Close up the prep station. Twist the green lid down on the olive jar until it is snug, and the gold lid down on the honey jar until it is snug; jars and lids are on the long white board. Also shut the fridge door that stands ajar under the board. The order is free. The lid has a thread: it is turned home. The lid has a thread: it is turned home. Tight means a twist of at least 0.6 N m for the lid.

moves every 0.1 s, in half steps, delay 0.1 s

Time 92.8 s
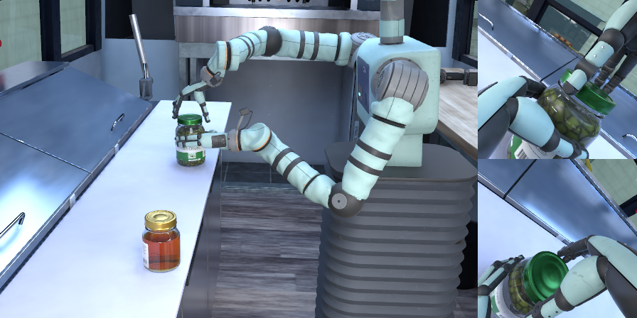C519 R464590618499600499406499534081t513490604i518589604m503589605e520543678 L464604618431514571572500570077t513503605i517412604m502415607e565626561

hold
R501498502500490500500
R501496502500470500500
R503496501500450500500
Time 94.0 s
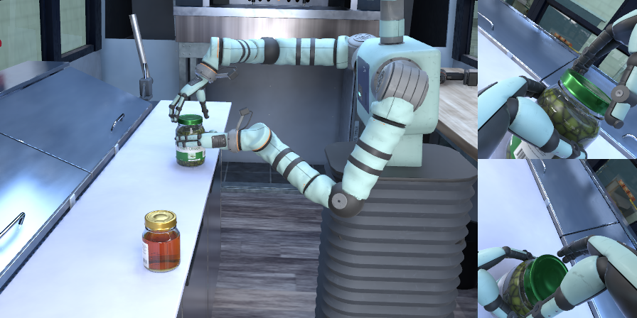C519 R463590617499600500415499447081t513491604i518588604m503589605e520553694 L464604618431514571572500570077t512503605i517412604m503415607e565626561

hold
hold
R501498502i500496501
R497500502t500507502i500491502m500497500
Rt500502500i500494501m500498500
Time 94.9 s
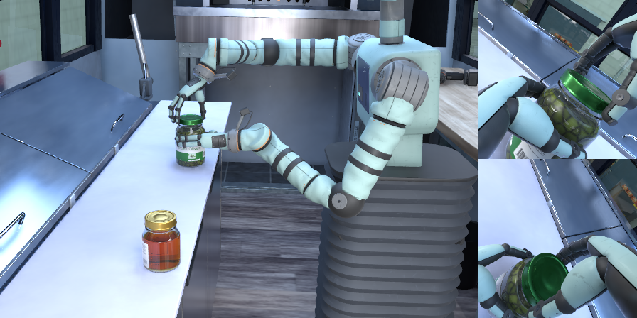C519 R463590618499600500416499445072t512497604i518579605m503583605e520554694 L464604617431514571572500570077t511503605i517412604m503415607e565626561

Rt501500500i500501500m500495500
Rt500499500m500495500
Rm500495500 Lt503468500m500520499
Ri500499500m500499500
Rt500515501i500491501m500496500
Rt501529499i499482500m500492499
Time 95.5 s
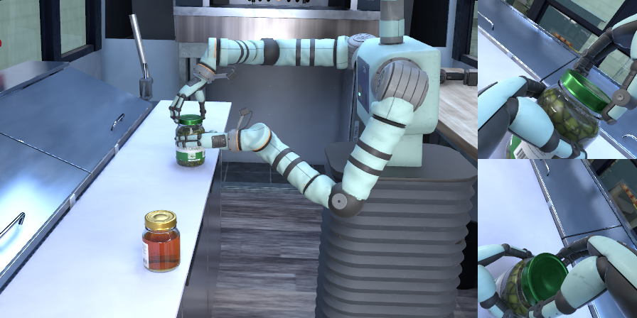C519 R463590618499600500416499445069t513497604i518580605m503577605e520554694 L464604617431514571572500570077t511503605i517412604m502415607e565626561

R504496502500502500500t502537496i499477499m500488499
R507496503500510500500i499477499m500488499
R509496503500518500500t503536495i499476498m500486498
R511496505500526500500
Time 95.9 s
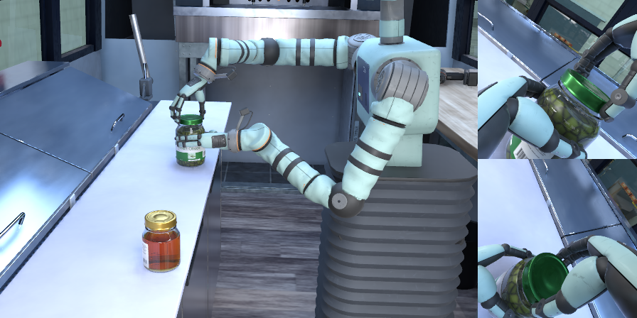C519 R463590618499600500415499448063t511502605i518578605m503577605e520553695 L464604617431514571572500570077t511503605i517412604m502415607e565626560

R511498505500532500500t507534495
R508498504500534500500
R507496503502534499500t513532496i497474498m500483498 Lt505467501m500518499
R507496503502532499500t515532496m499482498
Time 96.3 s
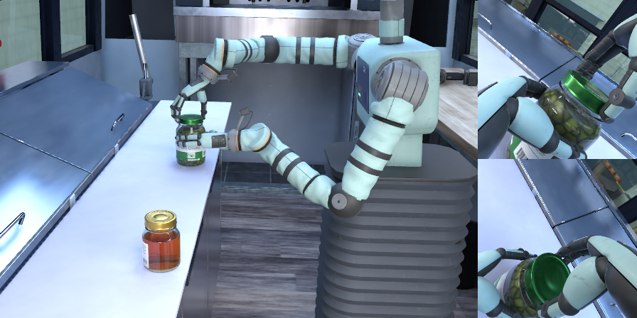C519 R464590618499600499406499467063t504504604i520579605m504579605e520551693 L464604618432514572573500569077t511504605i518414605m503416607e565626560

R504496502502526499500t518532496
R506496501502516499500t519533496
Rt520533495 Lt506465501i499511502
R507496500499506498500t521533495i495474498m498482498
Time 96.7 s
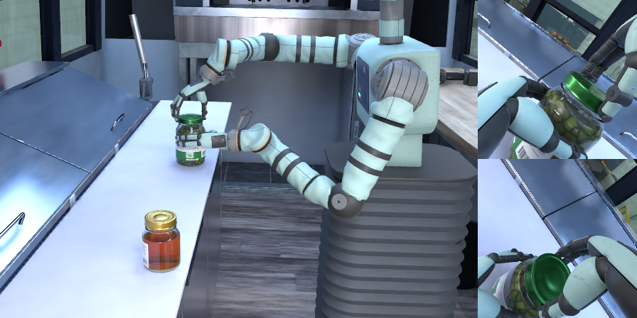C519 R464590619499600500402499481063t503504604i521579605m505580605e520549691 L464604618433514573573500568077t511505605i518415605m503416607e565626559

hold
Rt513526498i497480500m499486499
R502498499500504500500t505509501i499493501m500495500
R496496498502502499500t499500500i501500500m501500500
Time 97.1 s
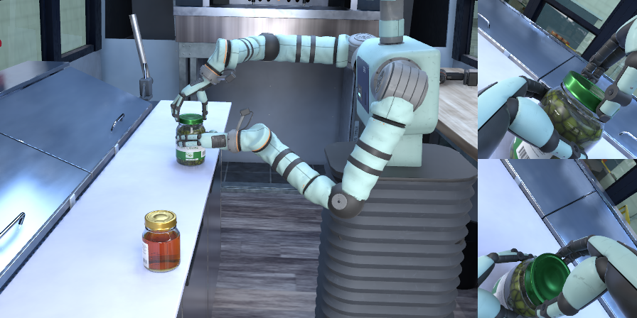C519 R464590619499600500402499481063t505503604i520579605m504579605e520549691 L464604618433514573574500568077t511505605i518415605m503416607e565626559

R497496499501502497500t500499500i500501500m500501500
Rt501499500i500502500m500502500
Rt501498500i500502500m500502500
Rt502494500i499505500m500505500
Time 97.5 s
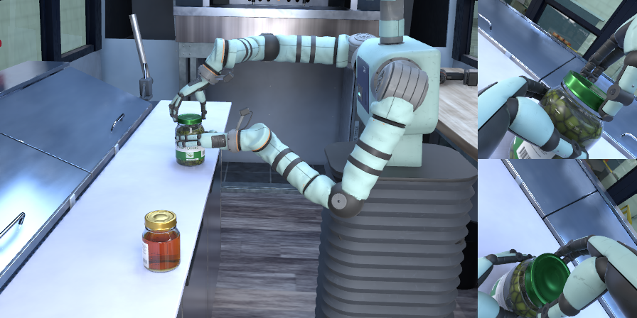C519 R463590619500600500402500481068t503501604i521581605m505582605e520550690 L464604618432514572572500569077t513504605i517414605m502415607e565626560

Rt505490500i498508499m499509500
Rt507492500i497506499m499507500
Rt506495500i497502500m499502500
Rt504498500
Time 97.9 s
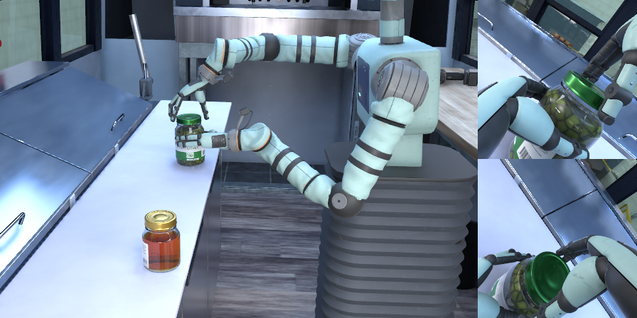C519 R463590619500600500402500482081t508492604i520589604m504590605e520549690 L464604618431514571572500570077t514503605i517413605m502415607e565626561

Rt502499500
hold
Rt501500500 Lt501467500m502519499
R502494499
R503474498
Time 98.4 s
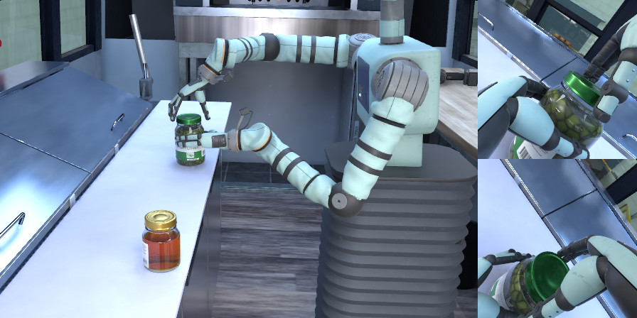C519 R463590619500600500402500482081t512491604i518589604m504589605e520549690 L464604618431514571572500570077t514503605i517413605m502415607e565626561

R502452503498500501500
R500438524490506502500
R496432551478514500500
R491444582466522499500 L499488498
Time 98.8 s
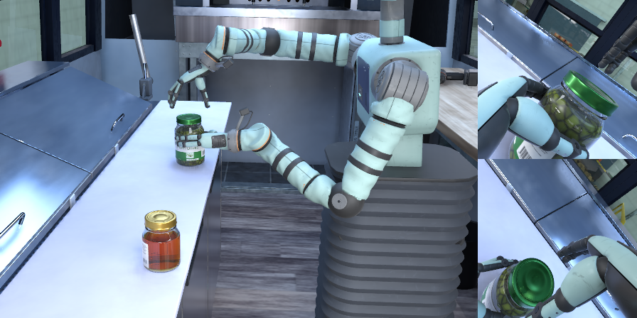C519 R462580622499600494401498485081t512490603i518589604m504589605e520545693 L464604617431514571572500570077t514503605i517413605m503415607e565626561

R487462604455530502500 L495480496t500467500
R487474618449534504500e546520619 L483480485500502500500
R488480620448534502500 L470482474498504501500t505468500i500513503
R490486612451532503500 L462486463499506503500
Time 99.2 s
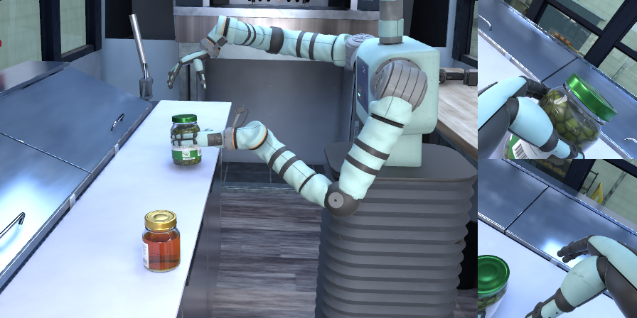C519 R459572644492592461401495510081t512490603i518589604m504589605e527547716 L460602615432515572572500569076t508503605i517413605m502414606e563625559

R491492596458528502500 L458488456501506502500
R494496562472518502500 L455490453500506500500t508468501m502521500e460470457
R498498533486510500500 L454492454500506500500e460468457
R501500512493504500500 L459496458e466470465
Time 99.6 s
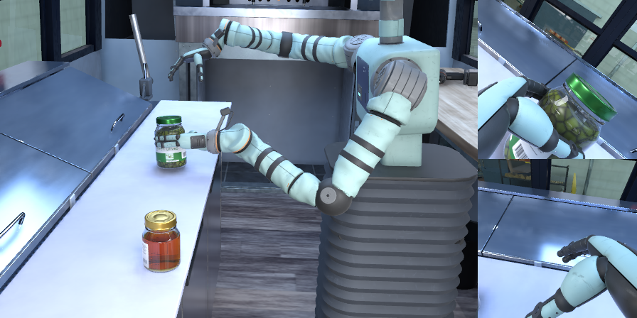C519 R456571662482578440404499528081t512490603i518589604m504589605e539552733 L450601607435515575576500565077t509503605i517413605m502414606e555620550

L466500465500504500500
L480502478
L494504487t508468500
L501504494
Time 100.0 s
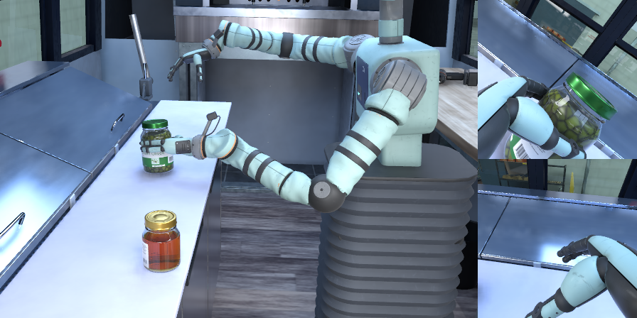C519 R456571662481576438404500529081t512490603i518589604m504589605e540553734 L443603600438515577578500563077t511503605i517412605m502414607e550615544

R506496501 L502502499
L501500502
Lt502469500i499514503m501521499
hold
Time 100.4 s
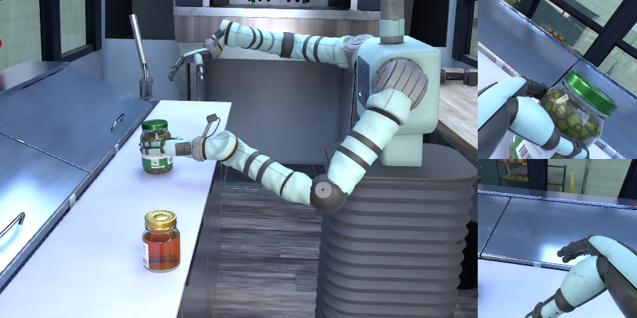C519 R456571663481577438404500529081t512490603i518589604m504589605e540553734 L443604600437514576577500563077t514502605i517412605m503414607e550615544

hold
hold
hold
R501496497 L502498499
Lt500469500i500514503
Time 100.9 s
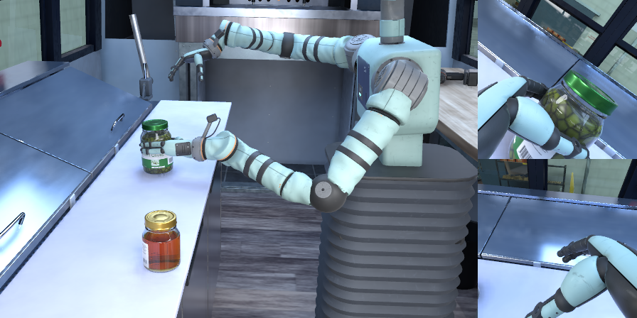C519 R456571663481577438404500529081t512490603i518589604m504589605e540553734 L443604600437514576577500563077t514502605i517412605m503414607e550615544

hold
hold
L500500500t499484502i500507502m501510501
Lt500499500i499500500m499500500
Lt500501500i499499500m500499500
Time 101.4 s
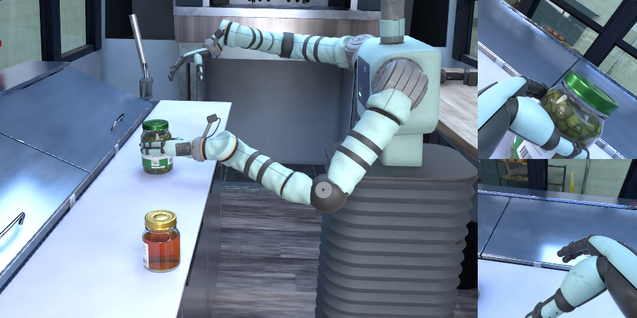C519 R456571662481577438404500529081t512490603i518589604m504589605e540553734 L443604600437514576577500563078t514504605i518412605m503414607e550615544

Li499498499m499498499
Lt501500500i500498499m500498498
Lt501500500i500498499m500497498
Lt500509496i501489494m500490495
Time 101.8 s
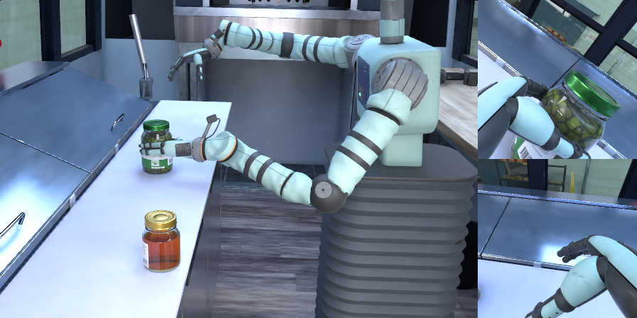C519 R456571662481577438404500529081t512490603i518589604m504589605e540553734 L443604600437515576577500563081t514508604i517411604m503412605e550615544

Lt498514493i501489493m501488494
Lt499514493i501489493m501492496
Lt499506496i500497497m501497498
Lt500501499
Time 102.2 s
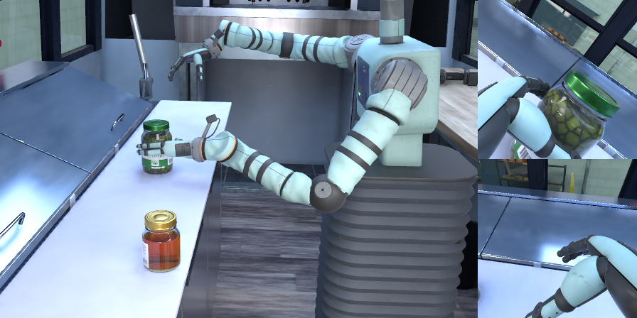C519 R456571662481577438404500529081t512490603i518589604m504589605e540553734 L443604600437515576577500563081t513521598i518401598m503401600e550615544

Li500502501
Lt502499501
Lt500499500
L511496488t499504497i500495497m500495497
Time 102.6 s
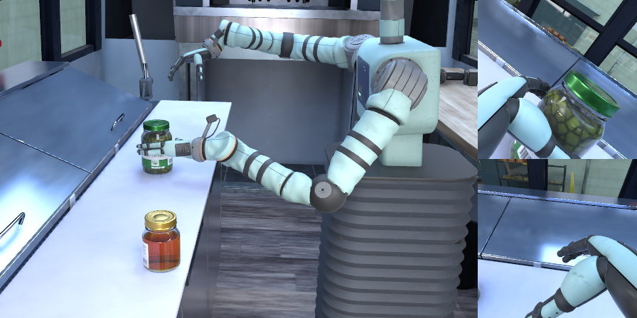C519 R456571662481577438404500529081t512490603i518589604m504589605e540553734 L443604600437515576577500563081t513520598i518402599m504401600e550615544

L527492469t498505497
L540486453t500504497m500496497
L549484444e537498441
L548476440495502496500e528480425
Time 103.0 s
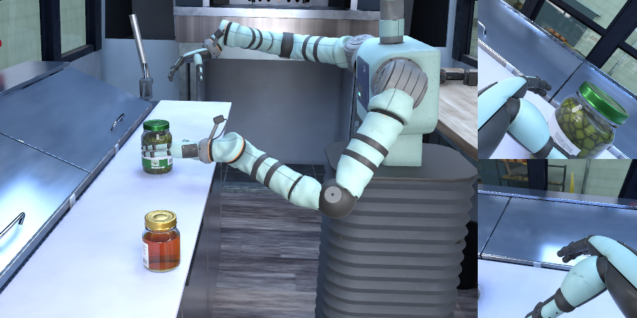C519 R456571662481577438404500529081t512490603i518589604m504589605e540553734 L449603593437515576577500564081t512524595i518397596m504397597e554616538

L540462438485502489500e509452411
L530450445476504483500e487424407
L523442455469506476500
L516436460463506472500
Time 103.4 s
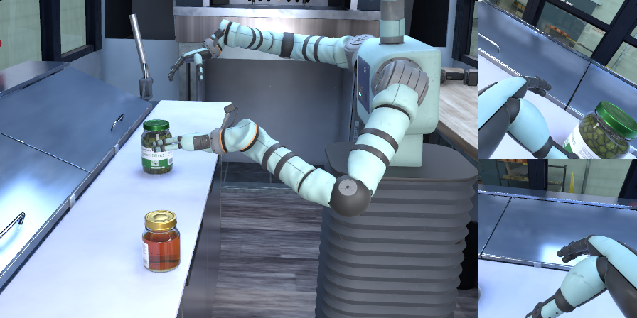C519 R456571662481577438404500529081t512490603i518589604m504589605e540553734 L457595580441531575578500562081t513524595i518397596m504396596e557606520

L516434460460508470500
L517434461461508471500
L515438463462506473500
L513448469469504476500
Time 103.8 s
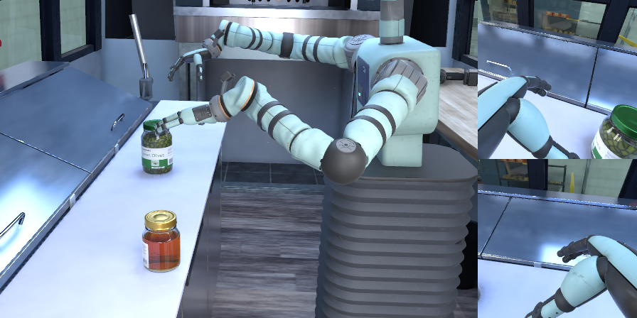C519 R456571662481577438404500529081t512490603i518589604m504589605e540553734 L460583571455563563581501558081t513524595i518397596m504396596e550582506

L511460478477504482500
L508474487488504489500
L505488497495502496500
hold
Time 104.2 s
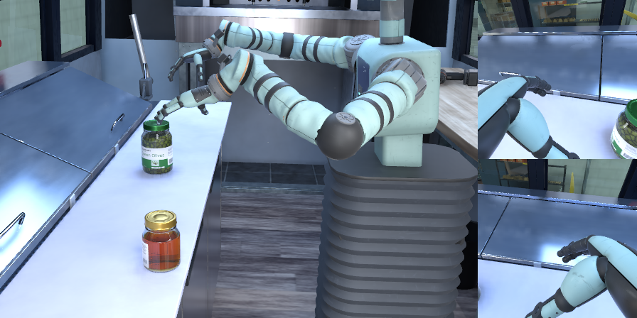C519 R456571662481577438404500529081t512490603i518589604m504589605e540553734 L462576566464577553583500556081t513524595i518397596m504396596e546568504

L501496502
hold
hold
hold
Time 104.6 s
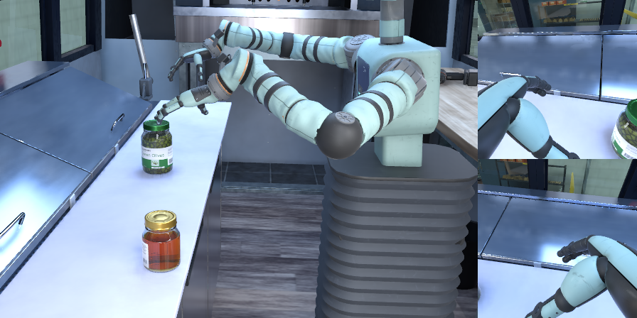C519 R456571662481577439404500529081t512490603i518589604m504589605e540553734 L462576566464577553583500556081t513524595i518397596m504396596e546568504

hold
hold
hold
hold
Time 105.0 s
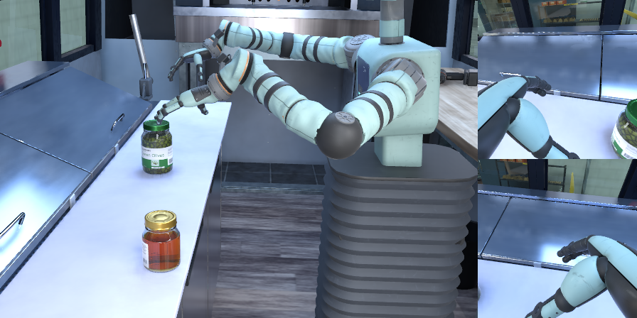C519 R456571662481577438404500529081t512490603i518589604m504589605e540553734 L462576566464577553583500556081t513524595i518397596m504396596e546568504

done
